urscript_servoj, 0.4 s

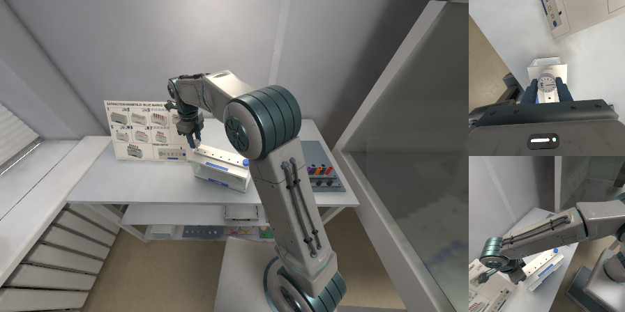R joints -46 30 0 78 0 73 147, 449 408 199, -1 0 -100, 98 -19 -1, 37. Torso joints 481. Base. Camera 2 164 641, 67 12 -74, 17 -98 0
servoj([-0.8073, 0.5161, 0.0003, 1.3619, 0.0042, 1.2711, 2.5720])
rq_move(170)
set_torso([0.481])
set_base([0.000, 0.000, 0.0000])

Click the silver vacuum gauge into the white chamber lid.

servoj([-0.8094, 0.5193, -0.0038, 1.3871, 0.0012, 1.2356, 2.5791])
rq_move(255)
set_base([0.000, 0.000, 0.0002])
